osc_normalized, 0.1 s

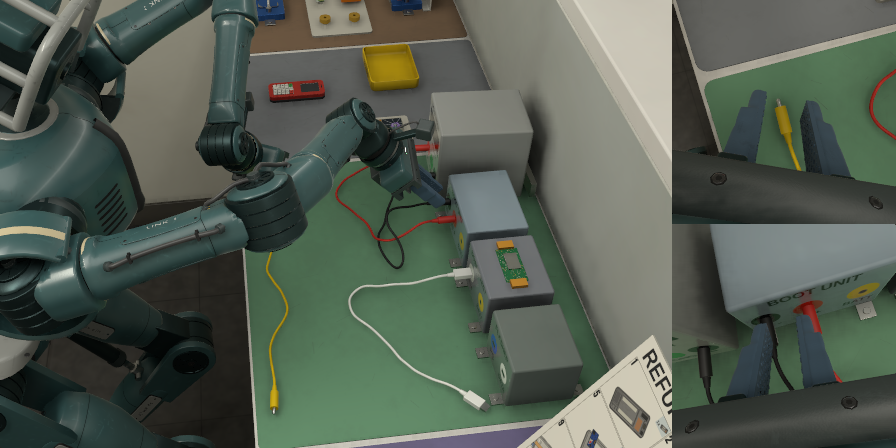R 628 39 880, 67 -4 -74, -7 -100 -1, 21. L 364 162 863, 34 58 -74, 87 -49 1, 29. Base. Camera 350 -970 1849, 8 70 -71, 99 -12 -1

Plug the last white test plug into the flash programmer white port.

[-0.010, -0.101, 0.023, -0.006, 0.000, -0.062, 0.61, -0.002, 0.000, 0.005, 0.000, 0.000, 0.000, 0.46, 0.000, 0.000, 0.000]
